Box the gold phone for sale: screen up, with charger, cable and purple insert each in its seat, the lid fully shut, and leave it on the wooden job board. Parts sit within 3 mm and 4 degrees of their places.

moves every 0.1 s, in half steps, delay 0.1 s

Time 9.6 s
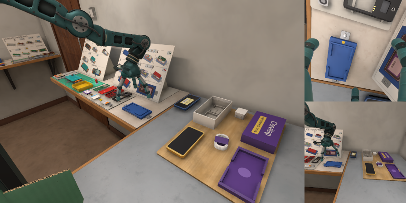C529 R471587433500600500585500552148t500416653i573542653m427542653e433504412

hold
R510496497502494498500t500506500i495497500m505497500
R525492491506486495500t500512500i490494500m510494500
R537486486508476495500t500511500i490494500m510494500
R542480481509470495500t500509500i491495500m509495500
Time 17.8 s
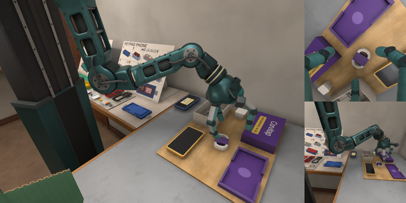C529 R553580349521597489413524544089t500447652i546526653m454526653e461541370

R527560511513498529500
R525548509513498525500
R513534507508500515500
R500526502
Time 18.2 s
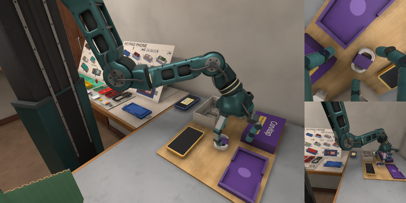C529 R558592351502600499410503544089t500447652i546526653m454526653e475538368

R498522500
R498522500
R500518500
R502512500
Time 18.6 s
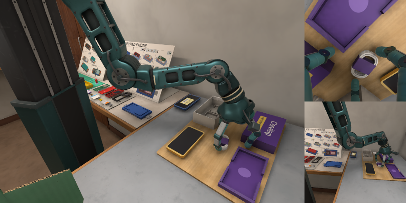C529 R558597351500600499410500545089t500447652i546526653m454526653e477538368

R502504500
R500500500
R498500500t500503500i498499500m502499500
Rt500505500i496498500m504498500
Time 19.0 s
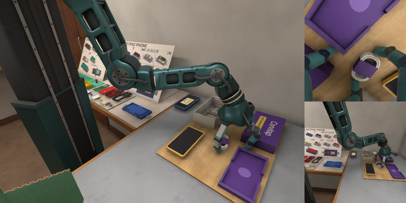C529 R558599351500600499410500545089t500447652i546526653m454526653e477538368

Rt500505500
Rt500504500i496498500m504498500
Rt500503500i496498500m504498500
Rt500506500i492495499m509495499
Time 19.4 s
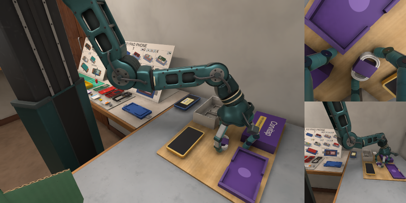C529 R558599351500600499411500545081t500452652i543525653m457525653e477538368

Rt500506499i491495498
Rt500506499i490494498m510494498
Rt500497500i499499500m501499500
Rt500495501
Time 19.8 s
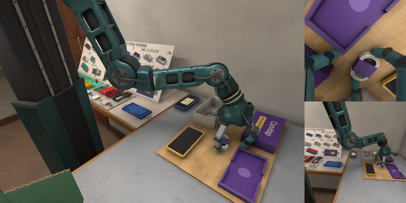C529 R558599351500600499410500545074t500459652i541524652m459524653e477538368

Rm502499500
Ri498499500
R500496500i497498500m503498500
R500478500
